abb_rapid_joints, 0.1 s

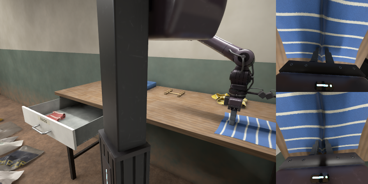R joints 79 28 -124 72 -49 1 22, 505 -211 863, 0 0 -100, 90 44 0, 20. L joints 68 1 -110 68 -63 -13 94, 421 -36 863, 0 0 -100, -90 -44 0, 20. Torso joints 896. Base. Camera -286 -419 1202, 46 84 -28, 88 -48 0
T_ROB_R: MoveAbsJ [78.8,28.3,-124.1,72.3,-49.4,1.4,21.8], vmax, fine, tool0;
T_ROB_R: g_MoveTo 20.2;
T_ROB_L: MoveAbsJ [67.8,0.7,-110.0,67.5,-63.0,-13.2,93.7], vmax, fine, tool0;
T_ROB_L: g_MoveTo 20.3;
Set_torso [895.9];
Set_base [0.0,0.0,0.0];

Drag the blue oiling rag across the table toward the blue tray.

T_ROB_R: MoveAbsJ [78.5,28.2,-124.1,71.9,-49.2,1.5,21.6], vmax, fine, tool0;
T_ROB_R: g_MoveTo 19.8;
T_ROB_L: MoveAbsJ [67.6,0.6,-110.2,67.3,-62.9,-13.2,93.6], vmax, fine, tool0;
T_ROB_L: g_MoveTo 20.0;
